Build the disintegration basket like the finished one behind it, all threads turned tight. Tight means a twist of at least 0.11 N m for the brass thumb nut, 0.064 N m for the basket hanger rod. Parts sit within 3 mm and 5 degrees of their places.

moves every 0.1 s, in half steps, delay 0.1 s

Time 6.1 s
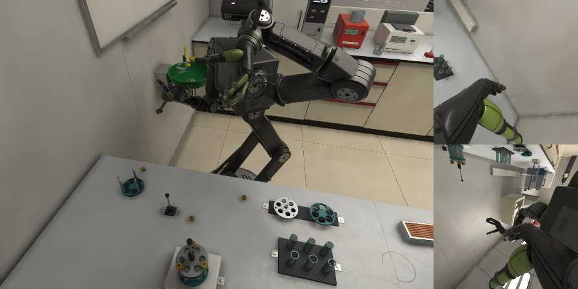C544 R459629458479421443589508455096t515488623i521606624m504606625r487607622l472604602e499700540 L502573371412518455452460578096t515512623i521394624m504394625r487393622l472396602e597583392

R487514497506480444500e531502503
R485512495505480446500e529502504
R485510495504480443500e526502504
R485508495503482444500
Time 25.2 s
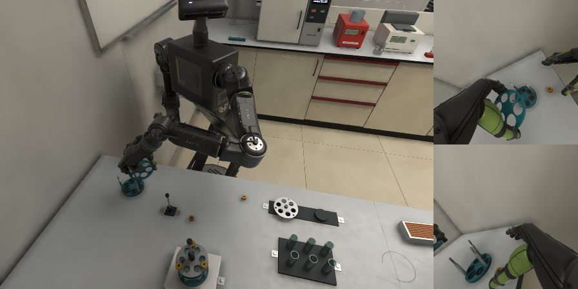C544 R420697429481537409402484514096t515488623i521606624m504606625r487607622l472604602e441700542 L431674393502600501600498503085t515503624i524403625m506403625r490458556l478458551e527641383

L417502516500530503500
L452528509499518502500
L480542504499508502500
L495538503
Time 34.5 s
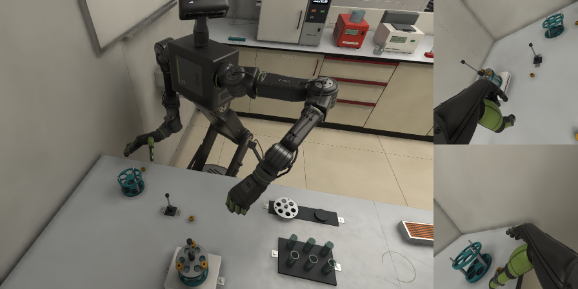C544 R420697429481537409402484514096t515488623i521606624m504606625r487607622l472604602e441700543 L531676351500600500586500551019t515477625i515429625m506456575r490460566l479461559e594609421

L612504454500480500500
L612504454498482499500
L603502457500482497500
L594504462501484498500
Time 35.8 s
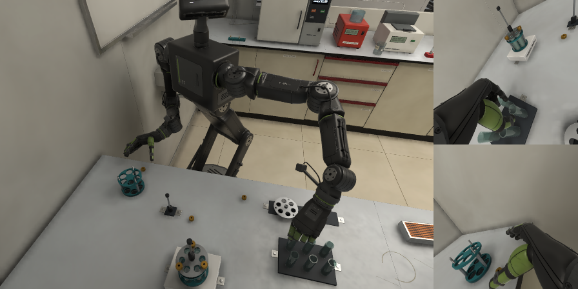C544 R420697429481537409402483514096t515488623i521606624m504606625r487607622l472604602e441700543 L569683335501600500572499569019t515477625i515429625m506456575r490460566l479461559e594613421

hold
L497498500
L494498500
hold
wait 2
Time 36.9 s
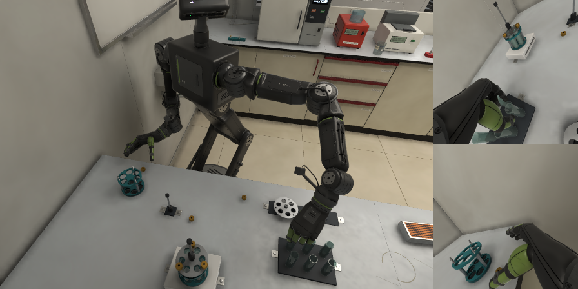C544 R420697429481537409402483514096t515488623i521606624m504606625r487607622l472604602e441700543 L569688335500600500572500569019t515477625i515429625m506456575r490460566l479461559e594614420

hold
hold
Lt500494500i500505500
hold
Li500505500
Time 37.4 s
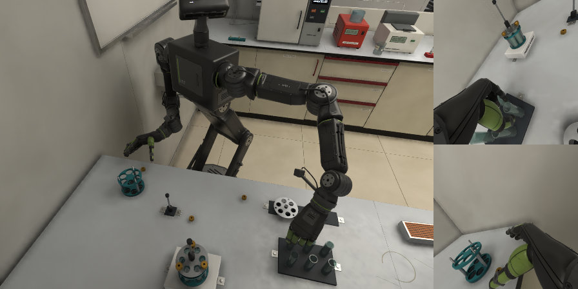C544 R420697429481537409402484514096t515488623i521606624m504606625r487607622l472604602e441700543 L569689335500600500572500569016t515475625i515431626m506456575r490460566l479461559e594614420

Lt500495500i500505500
Lt500495500i500505500
Lt500498499i500502499
Lt500495498i500506498m500500498r500499499
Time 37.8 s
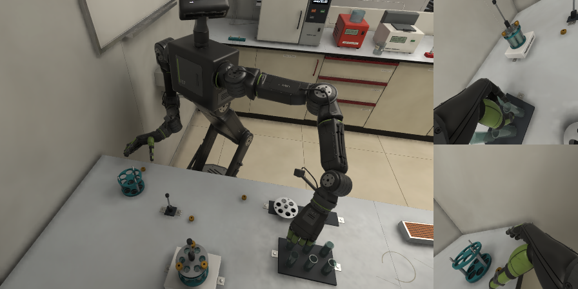C544 R420697429481537409402483514096t515488623i521606624m504606625r487607622l472604602e441700543 L569689335500600500572500569010t515471625i515434626m506456575r490460566l479461559e594614420

Lt500490497i501510497m500500497r500500497l500500497
L497494500t501488497i502511497m500500497
L497478500i502511497m500500497r500500497
L497458503m500500497r500500497l501499498
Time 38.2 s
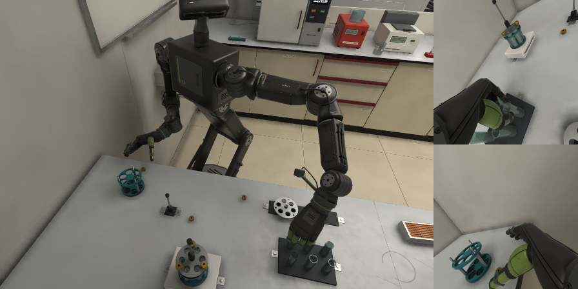C544 R420697429481537409402483514096t515488623i521606624m504606625r487607622l472604602e441700543 L569688335500600500572500569009t515470624i516436625m506456572r490460563l479460557e594614420

L497438503m500500497r500500497l501499498
L496426502m500500497r500500497l501499498
L486414507m500500497r500500497l500500498
L467412514
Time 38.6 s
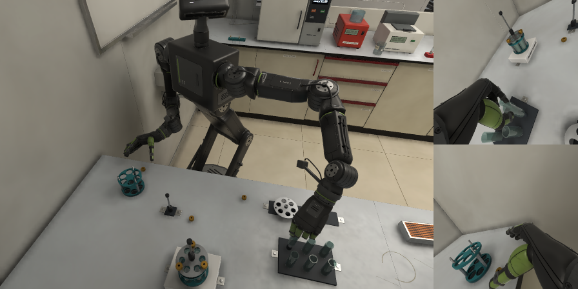C544 R420697429481537409402484514096t515488623i521606624m504606625r487607622l472604602e441700543 L569675335500600499572500569009t515470624i516436625m506456568r490460560l479459554e595610424

L430436526502502501500m500500497r500499497l500500498
L396468537
L382484541m500500497l500499498
L380488544500502500500
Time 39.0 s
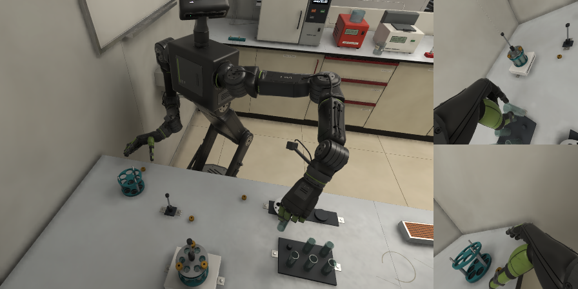C544 R420697429480537409402483514096t515488623i521606624m504606625r487607622l472604602e441700543 L552664342500600500573500568009t515470624i516436625m506456565r490459557l479459552e595605426

L380490544m500499498r500499499
L383490544
L381490542
L381490542502502501500r499498499
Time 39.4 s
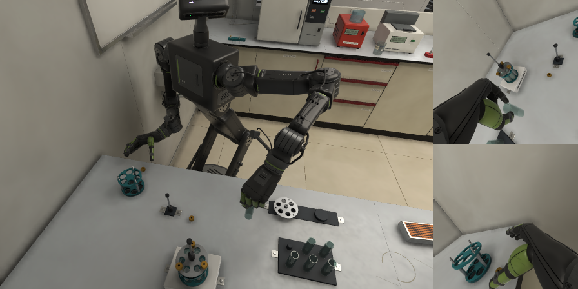C544 R420697429481537409402483514096t515488623i521606624m504606625r487607622l472604602e441700543 L526662351501600500574500568010t515470624i516436625m506455563r490459556l478459551e593603422

L381490545
L381488545
L383488544500500503500
L383490544500502503500
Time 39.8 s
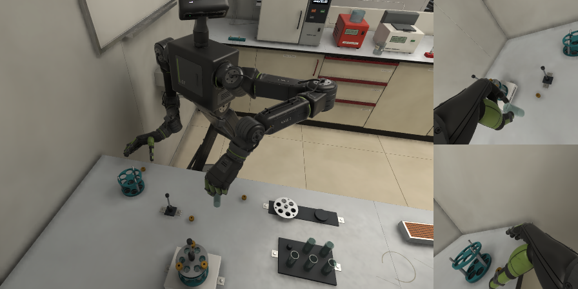C544 R420697429481537409402483514096t515488623i521606624m504606625r487607622l472604602e441700543 L501660361500600500574500567010t515470624i516436625m506455563r490457556l478459551e585613408

L383490544
L383490544e388606419
L381490545
L380488547500502500500
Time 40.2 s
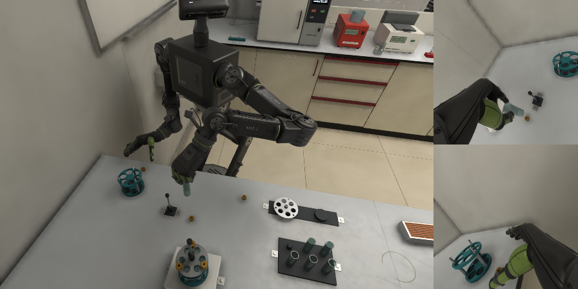C544 R420697429481537409402483514096t515488623i521606624m504606625r487607622l472604602e441701542 L475658370499600500575501566010t515470624i516436625m506455563r490457556l478459551e562636391

L380490547
L381490548501502498500
L383490547
L386490546498502499500
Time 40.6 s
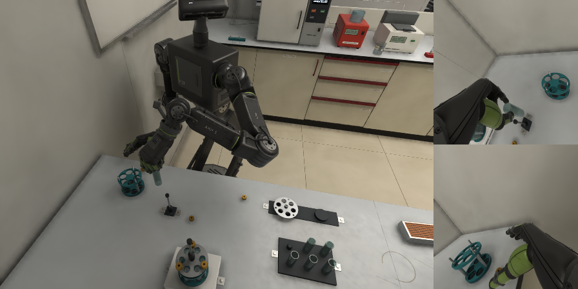C544 R420697429481537409402484514096t515488623i521606624m504606625r487607622l472604602e441701542 L449656379500600501575500566010t515470624i516436625m506455563r490457556l478459551e531643383

L387490548
L391490546499502502500
L405500539
L423514531499502502500
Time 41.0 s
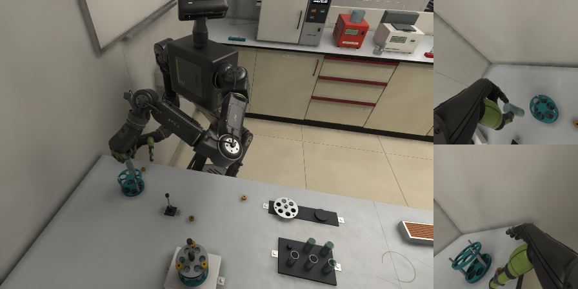C544 R420697429481537409402484514096t515488623i521606624m504606625r487607622l472604602e441701542 L425654388500600500576500565010t515470624i516436625m506455563r490457556l478459551e506642386

L456532520
L485544508e500518506
L499544502
L503532500
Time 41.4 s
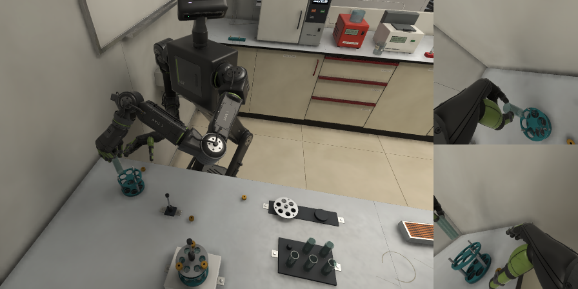C544 R420697429481537409402484514096t515488623i521606624m504606625r487607622l472604602e441701542 L416662392500600500577500564010t515470624i516436625m506455563r490457556l478459551e502645388

L503516503
L500502503
hold
hold
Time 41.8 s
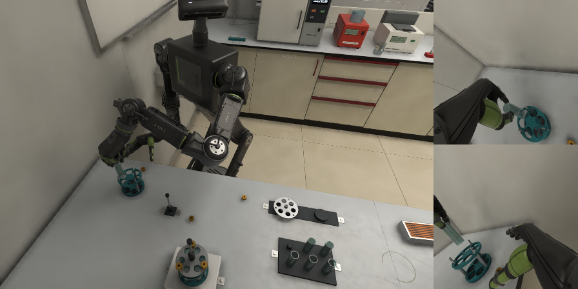C544 R420697429481537409402484514096t515488623i521606624m504606625r487607622l472604602e441701542 L416666391500600500577500564010t515470624i516436625m506455563r490457556l478459551e503647388

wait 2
L503498503
L505498504
Lt502489497
hold
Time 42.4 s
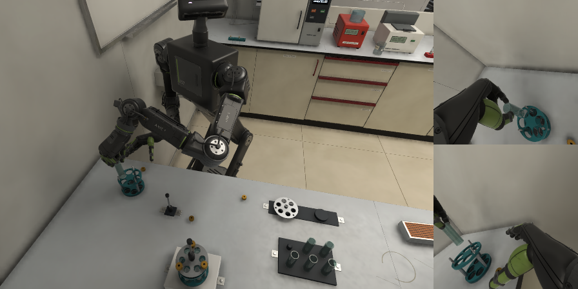C544 R420697429481537409402484514096t515488623i521606624m504606625r487607622l472604602e441701542 L417666392500600500577500564010t515470624i516436625m506455563r490457556l478459551e504647388

hold
L497508503498500499500
L495518503497500497500
L495524503
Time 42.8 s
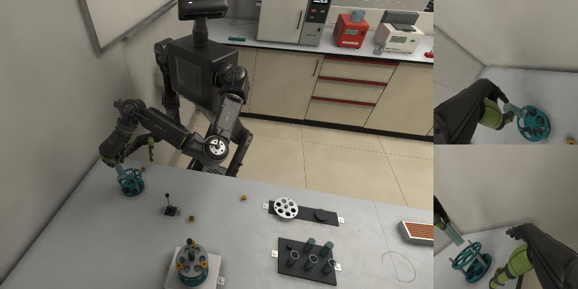C544 R420697429481537409402484514096t515488623i521606624m504606625r487607622l472604602e441701542 L416668392501600499577500564010t516470624i516436625m506455563r490457556l478459551e503648388

L497524503
L500520503499500502500
L502518501
L500518503
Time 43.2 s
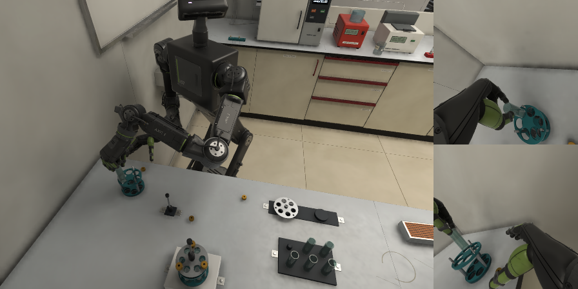C544 R420697429481537409402484514096t515488623i521606624m504606625r487607622l472604602e441701542 L416673392500600498577501564010t516470624i516436625m506455563r490457556l478459551e504650389

L500520503
L500528503
L502538501
L502544501
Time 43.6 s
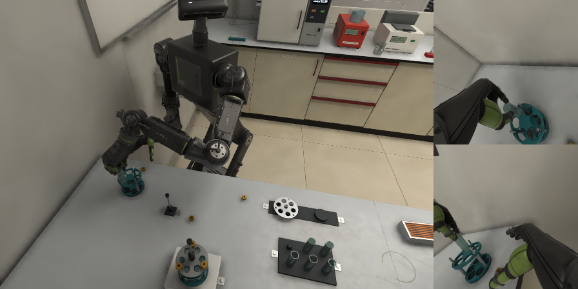C544 R420697429481537409402484514096t515488623i521606624m504606625r487607622l472604602e441701542 L416680392500600498577501564010t516470624i516436625m506455563r490457556l478459551e506654390

L502542501
L502536501
L502526501
L500516503
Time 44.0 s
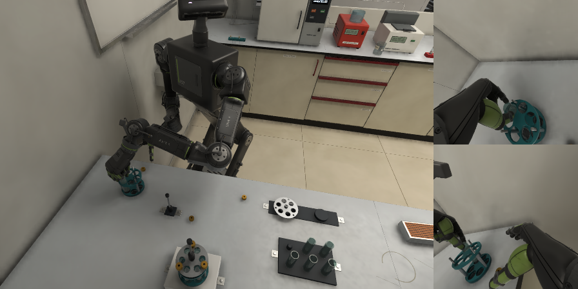C544 R420697429481537409402484514096t515488623i521606624m504606625r487607622l472604602e441701542 L416688392500600498577501564010t516470624i516436625m506455563r490457556l478459551e507658391

L500508503
L500504503
hold
hold
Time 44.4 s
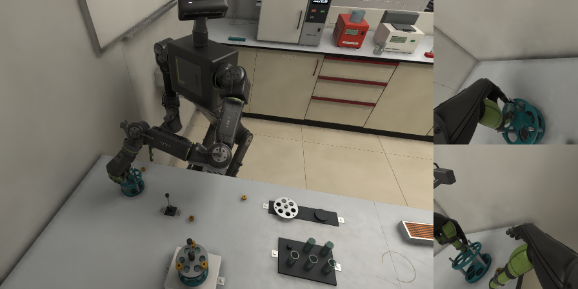C544 R420697429481537409402484514096t515488623i521606624m504606625r487607622l472604602e441701542 L416690392500600498577501564010t516470624i516436625m506455563r490457556l478459551e508658392

hold
Lt500494499i500506499
Lt500499500i500501500
Lt500502500i500498500
Lt500504500i501496500
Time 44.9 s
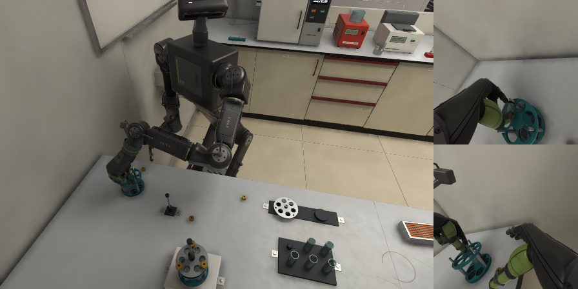C544 R420697429481537409402484514096t515488623i521606624m504606625r487607622l472604602e441701542 L416690392500600498577501564012t516471625i515434626m506455563r490457556l478459551e508658392

Lt500506500i500495500m500501503r500501502l500501501
Lt500506500m500501507r501503503l501503503
Lt500503500m500502507r500502506l501502505
Lm500501507r500501504
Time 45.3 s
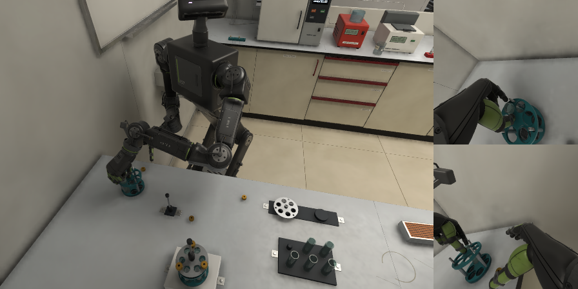C544 R420697429481537409402484514096t515488623i521606624m504606625r487607622l472604602e441701542 L416690392500600498577501564019t516477625i515429626m506457569r490460559l479461554e508658392

L502490501m500500505r500500503
L502476501m500500502r500500502l500499503
L500462500m500499502r500500502l500500504e492478491
L499454502r500500502l500500502
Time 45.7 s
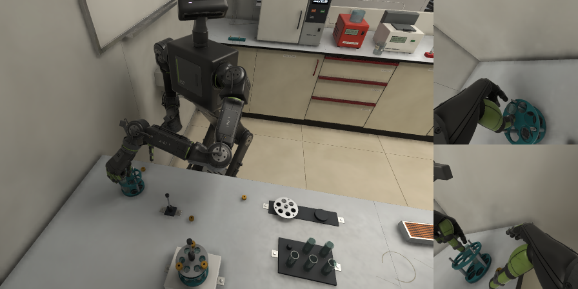C544 R420697429481537409402484514096t515488623i521606624m504606625r487607622l472604602e441701542 L416686391500600498577501564019t516477625i515429626m507457573r490460563l478460558e507656391

L504442501r500500502l500500501
L513426498r500500502l501500501
L541436483500498500500r500500502
L581468464500494500500
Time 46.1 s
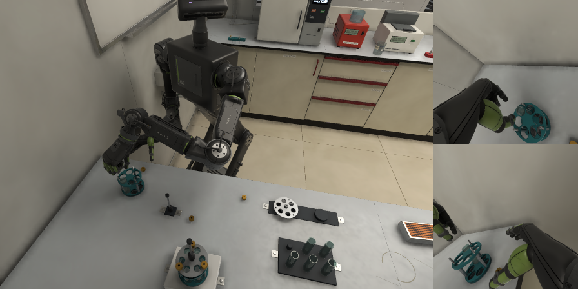C544 R419697429481537409402484514096t515488623i521606624m504606625r487607622l472604602e441701542 L420672390500600498576501565019t516477625i515429626m507456574r490460565l479461560e508650388

L609494451501492498500
L620502448501494498500e625490490
L620504448500494500500e632480498
L618504446500492500500
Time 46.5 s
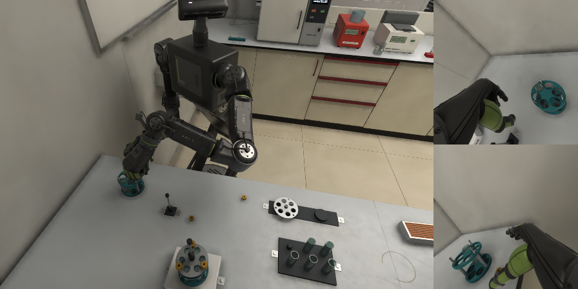C544 R420697429481537409402484514096t515488623i521606624m504606625r487607622l472604602e441700542 L445672378500600498573501569019t516477625i515429626m507456574r490460566l479461560e535648385

L617504448500492500500
L617502448500494500500
L618502446501494498500
L620504448501492498500
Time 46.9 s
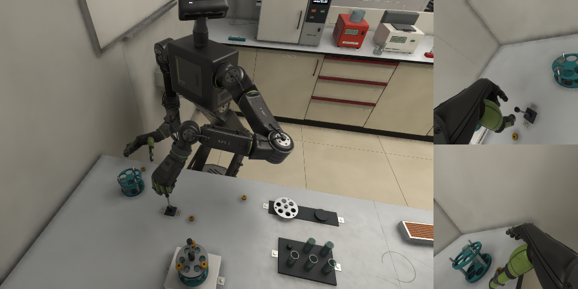C544 R420697429481537409402484514096t515488623i521606624m504606625r487607622l472604602e441701542 L471674366500600499569500572019t516477625i515429626m507456574r490460566l479461560e563639392

L617504448500492500500
L618502446500494500500
L618502446500494500500
L618502446500492500500
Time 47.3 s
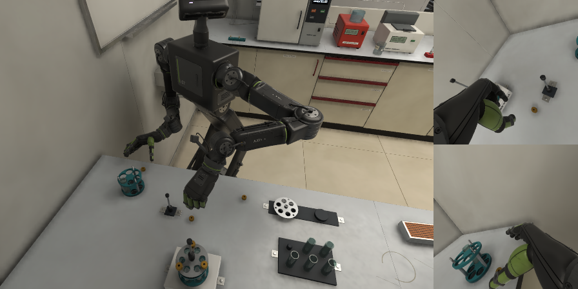C544 R420697429481537409402484514096t515488623i521606624m504606625r487607622l472604602e441701542 L497675354500600500565500576019t516477625i515429626m507456574r490460566l479461560e582619404

L618502446500492500500e538428551
L617504448500492500500e527450542
L618504446500492500500
L617504445500494500500
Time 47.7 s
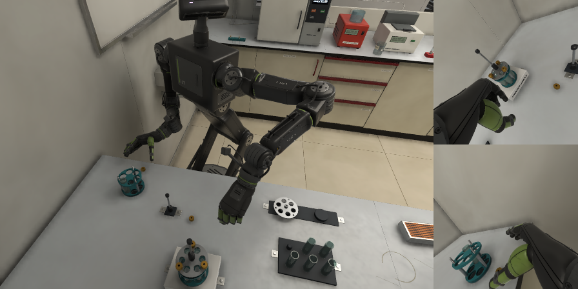C544 R420697429481537409402484514096t515488623i521606624m504606625r487607622l472604602e441700543 L523676342500600500561500580019t516477625i515429626m507456574r490460566l479461560e588607413

L617504448500494500500
L616502449498492499500
L613504450500494497500
L606504451501494498500
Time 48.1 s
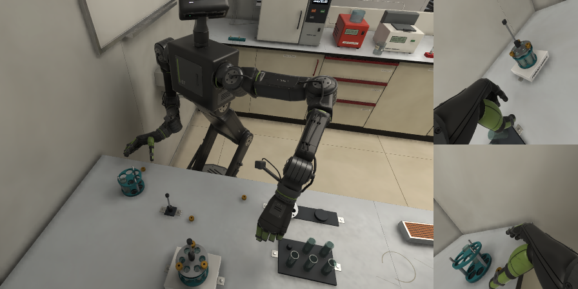C544 R420697429481537409402484514096t515488623i521606624m504606625r487607622l472604602e441700543 L549677330500600500556500583019t516477625i515429626m507456574r490460566l479461560e590607416

L589506458500494500500
L574508466
L550514479498498499500
L521524491
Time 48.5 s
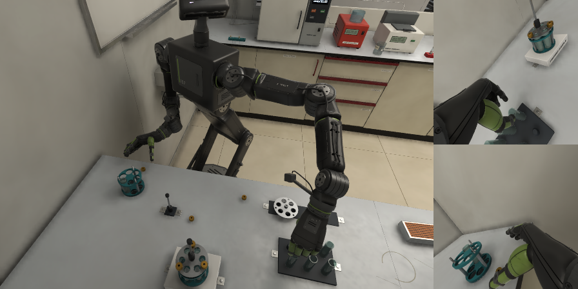C544 R420697429481537409402483514096t515488623i521606624m504606625r487607622l472604602e441700543 L566680322499600500554500584019t516477625i515429626m507456574r490460566l479461560e589612413

L503522500
L499510502
hold
hold
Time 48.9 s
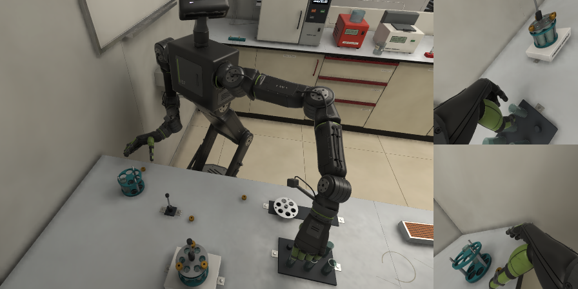C544 R420697429481537409402484514096t515488623i521606624m504606625r487607622l472604602e441700543 L567683322500600500553500585019t516477625i515429626m507456574r490460566l479461560e588613412

hold
hold
L496496502
L494496500
L496498502
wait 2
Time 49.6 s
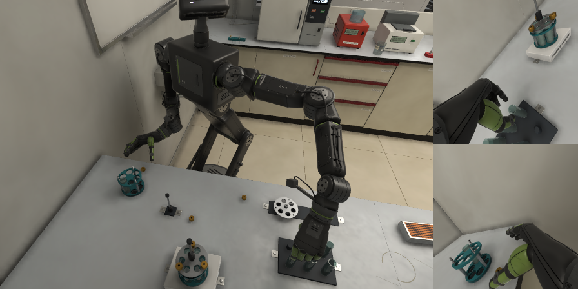C544 R420697429481537409402484514096t515488623i521606624m504606625r487607622l472604602e441700543 L566683322500600500553500584019t516477625i515429626m507456574r490460566l479461560e588613412

hold
L499510502
L499524502
L497528500
L497520500
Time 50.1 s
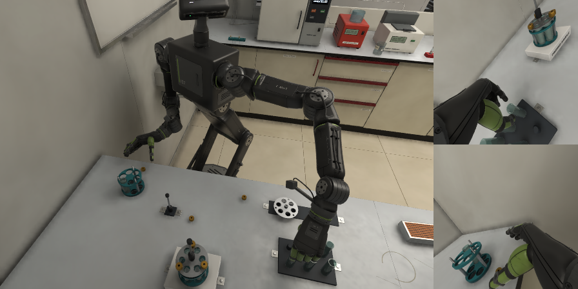C544 R420697429481537409402484514096t515488623i521606624m504606625r487607622l472604602e441700543 L566687322500600500553500585019t516477625i515429626m507456574r490460566l479461560e588615411

L499508502
hold
hold
Lt500495500i500506500
L499498502
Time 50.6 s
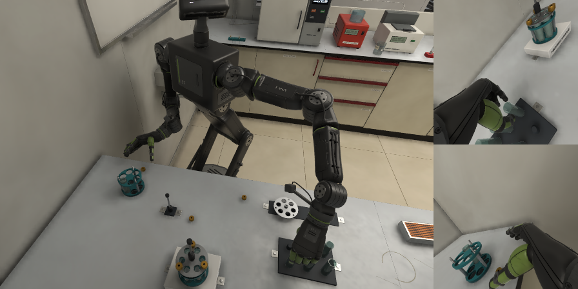C544 R420697429481537409402484514096t515488623i521606624m504606625r487607622l472604602e441700543 L566689322500600500553500585019t516477625i515429626m507456574r490460566l479461560e587615411

Lt499495500i500506500
Lt499495500i500507500
Lt499495500i500506500
Lt500498499i500504499
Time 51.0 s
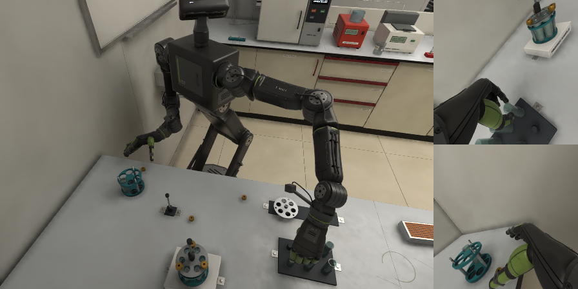C544 R420697429481537409402484514096t515488623i521606624m504606625r487607622l472604602e441700543 L566689321500600500553500585011t515472625i515435626m507456574r490460566l479461560e587615411

Lt501493498i501507497m500500499r500500499l500500498
Lt502489497i502511496m500500497r500500497
L499494502t502488496i502511496l500500497
L499476502t502487497i502511497m500500497r500500497
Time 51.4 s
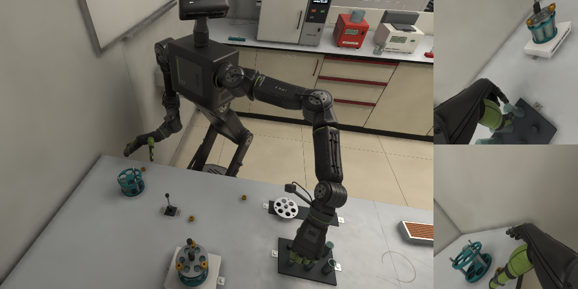C544 R420697429481537409402483514096t515488623i521606624m504606625r487607622l472604602e441700543 L566689321500600500553500584010t515472625i515437625m507456572r490460564l479461558e587615411

L497454503t501488497m500500497r500500497l501499497
L497434503m500500497
L495422503m500500497r500500497l501499498
L481412510500508500500m500500497r500500497l500500498
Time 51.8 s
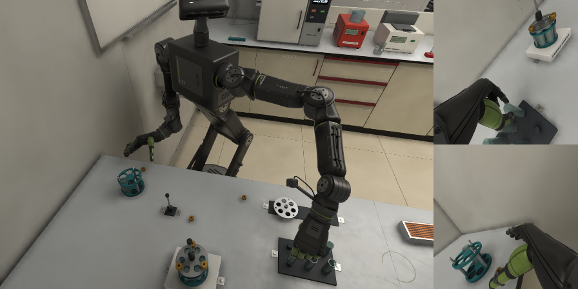C544 R420697429481537409402484514096t515488623i521606624m504606625r487607622l472604602e441700543 L566679322500600500553500585010t515471624i516437625m507456569r490460561l479460555e589611414

L458414521502516501500
L423440537500528500500m500500497r500499497l500500498
L393472550500542500500
L383486555500546500500
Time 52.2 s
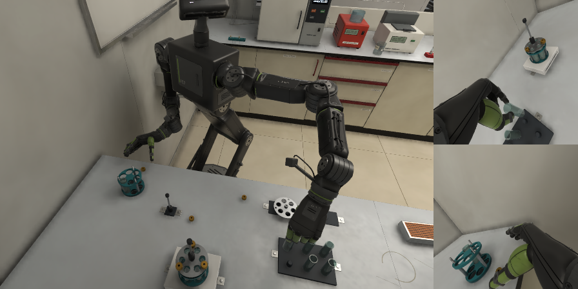C544 R420697429481537409402483514096t515488623i521606624m504606625r487607622l472604602e441700543 L554664328500600500567500574010t515471624i516437625m507456565r490459557l479460553e590609416

L381488555502546501500m500499498r499499499l500499499
L379490557502548501500
L382492557500548500500
L382490557500546500500r500498499l500499499
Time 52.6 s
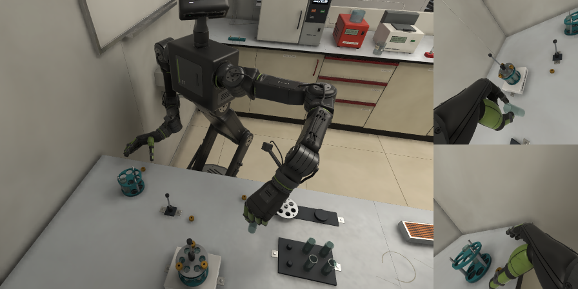C544 R420697429481537409402484514096t515488623i521606624m504606625r487607622l472604602e441700543 L528662340500600500589500546010t515471624i516437625m507455563r490458556l478459552e588612412

L379488557502546501500
L381488558502546501500
L381490558502546501500
L382490557500546500500
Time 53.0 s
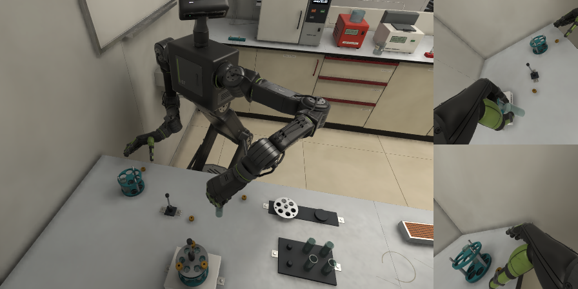C544 R420697429481537409402484514096t515488623i521606624m504606625r487607622l472604602e441700543 L503660352500600500599499512010t515471624i516437625m507455563r490457556l478458551e579622401

L381490558500546500500
L381490558502546501500
L384488558502546501500e397534448
L384488558500546500500
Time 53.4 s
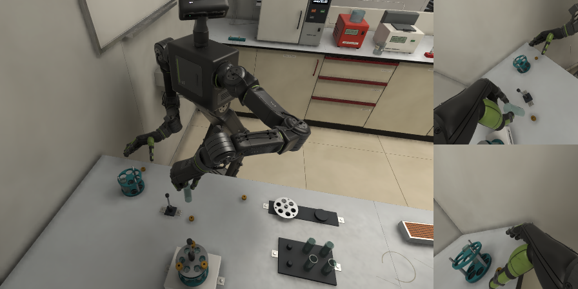C544 R420697429481537409402484514096t515488623i521606624m504606625r487607622l472604602e441700543 L477658364500600501597500477010t515471624i516437625m507455563r490457556l478458551e558633388

L384488558499546502500
L384490558500546503500
L384490561500546500500
L385490559500546500500
